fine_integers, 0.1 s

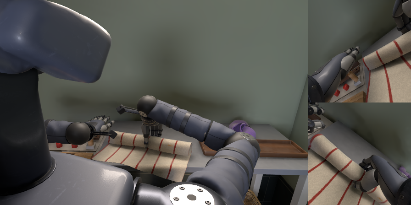R 574 -93 895, -1 0 -100, 100 -3 0, 36, tips 17 18 125, 21 71 126, 4 69 125, -12 67 122, -27 65 110. L 559 102 898, 47 4 -88, -88 -8 -47, 30, tips 55 -104 75, 27 -144 97, 4 -153 102, -17 -145 97, -39 -121 88. Base. Camera -140 -194 1320, 94 11 -33, 12 -99 2
57406,-9292,89540,-22509,-21906,102,3638,1742,1840,12464,2076,7081,12589,366,6873,12539,-1234,6675,12231,-2735,6508,10967,55893,10173,89772,-20231,18569,-4600,2985,5533,-10362,7450,2707,-14358,9689,412,-15335,10189,-1746,-14495,9744,-3941,-12055,8828,0,0,0

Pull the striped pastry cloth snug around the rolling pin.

59463,-8697,89707,-21089,-23294,-53,2158,1707,4158,11953,2056,5664,12266,425,6269,12393,-1194,6287,12135,-2720,6574,10962,55865,10177,89782,-20230,18570,-4604,2948,5485,-10387,7441,2712,-14357,9691,407,-15345,10177,-1741,-14495,9745,-3941,-12284,8506,-7,-1,-4
